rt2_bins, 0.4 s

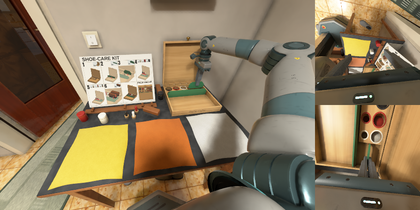R 615 -591 70, 0 0 -100, 95 -30 0, 5. L 566 336 282, 1 -50 -87, 100 1 0, 128. Head -26 41. Camera 130 -37 459, 67 -33 -66, -43 -90 0

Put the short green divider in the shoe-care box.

0 128 128 123 128 128 128 255 128 128 128 128 128 128 0 128 128
